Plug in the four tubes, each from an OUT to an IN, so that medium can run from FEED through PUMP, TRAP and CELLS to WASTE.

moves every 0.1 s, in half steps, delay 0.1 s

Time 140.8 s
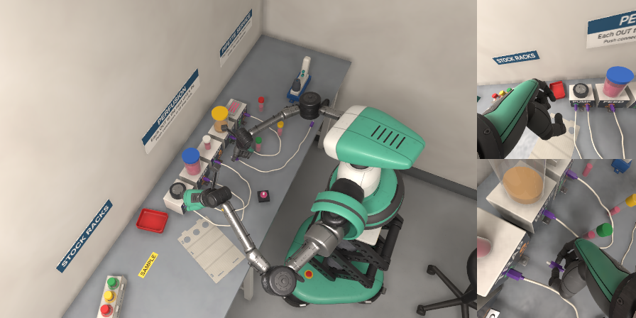C556 R488886508460587470543547577003t518534606i519558608m506545563r490543556l478542551e572831539 L453830429502593537600500495016t517475607i517431608m506456574r490460566l479461560e525820347

R502500501
hold
hold
hold
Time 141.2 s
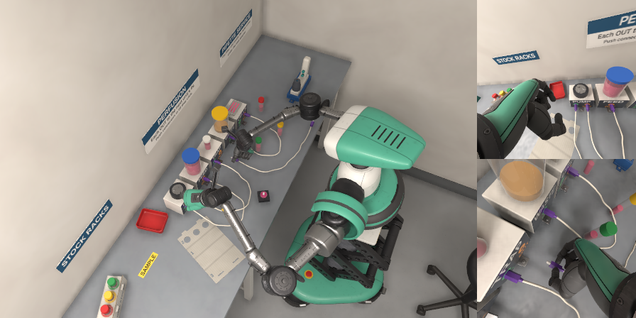C556 R488888508460587470543547577003t518534606i519558608m506545563r490543556l478542551e573832539 L453830429502593537600500495016t517475607i517431608m506456574r490460566l479461560e525820347

hold
R488498507
R475498515
R467498519
R466500521500502500500t500507497i502491494
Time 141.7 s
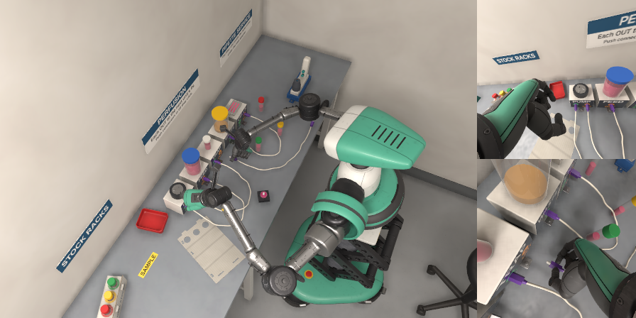C556 R487888509460587470543547577003t518534606i519558608m506545563r490543556l478542551e571832537 L453830429502593537600500495016t517475607i517431608m506456574r490460566l479461560e525820347

R470498518
R476498516500502500500
R487498509t500509496i500490494
Rt501510495
